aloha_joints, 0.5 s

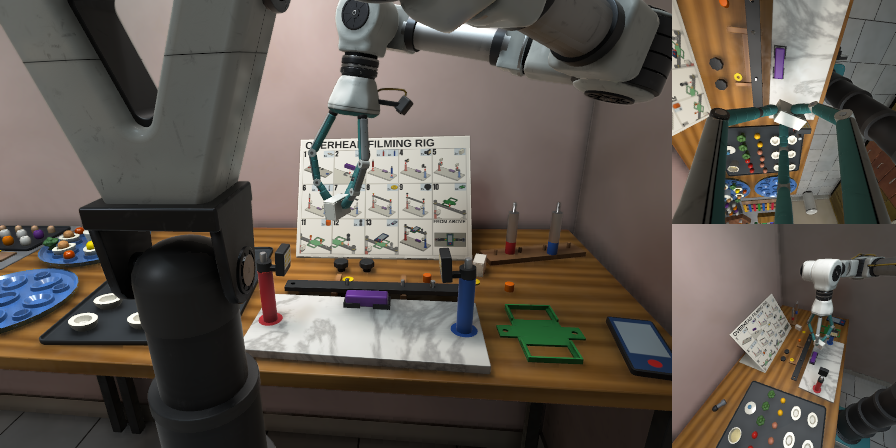R joints 59 53 -63 123 -95 95 91, 343 -120 1026, -10 17 -98, -89 42 16, 23, tips 0 -17 199, 16 10 199, -16 9 199. Torso joints 472. Base. Camera -368 -224 1253, 92 15 -35, 14 -99 -5
[1.030, 0.924, -1.093, 2.142, -1.665, 1.656, 1.592, 0.13, 0.000, -0.017, 0.199, 0.016, 0.010, 0.199, -0.016, 0.009, 0.199, 0.472, 0.000, 0.000, 0.000]

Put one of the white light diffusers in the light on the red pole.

[1.021, 0.698, -1.158, 2.187, -1.690, 1.646, 1.441, 0.05, 0.000, -0.013, 0.197, 0.006, 0.005, 0.196, -0.007, 0.005, 0.197, 0.472, 0.000, 0.000, 0.000]
